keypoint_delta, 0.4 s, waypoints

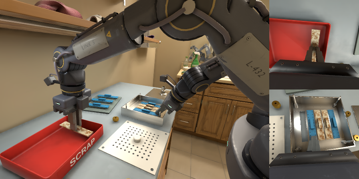R 117 274 509, -43 80 42, 49 -19 85, 0. L -195 258 371, -8 100 3, 35 -1 94, 11. Base. Camera 301, 1 31 95, 100 -3 0

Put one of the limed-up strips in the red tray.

R499509501502503498502503498 L486513499523502511512501474 B500500500
